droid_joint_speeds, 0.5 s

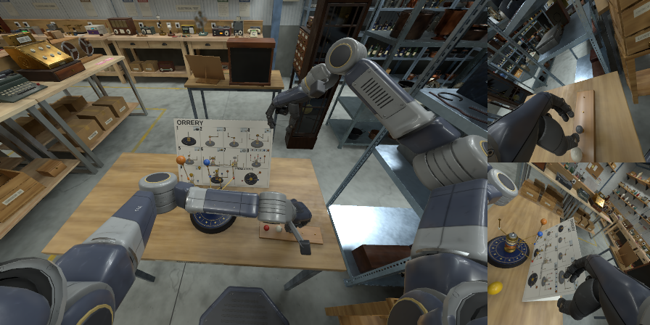R joints 31 95 -67 66 102 -80 -26, 582 -100 1173, 0 0 -100, 45 89 0, 38, tips 15 20 124, 24 73 125, 6 73 125, -10 40 66, -21 39 60. L joints 2 63 -91 98 40 -62 40, 351 -162 920, 1 0 -100, -49 87 0, 30, tips 15 -24 124, 23 -69 125, 7 -69 126, -10 -40 67, -21 -39 60. Torso joints 621. Base. Camera 115 2 1483, 69 3 -73, 4 -100 0

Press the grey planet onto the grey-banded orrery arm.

[0.00, 0.00, 0.00, 0.00, 0.00, 0.00, 0.00, 0.61, 0.000, 0.000, 0.000, 0.000, 0.000, 0.000, 0.000, 0.000, 0.000, 0.000, 0.000, 0.000, 0.000, 0.000, 0.000, 0.03, -0.06, -0.06, -0.03, -0.06, 0.07, 0.00, 0.69, 0.000, 0.000, 0.000, 0.000, 0.000, 0.000, 0.000, 0.000, 0.000, 0.000, 0.000, 0.000, 0.000, 0.000, 0.000, 0.000, 0.000, 0.000, 0.000]
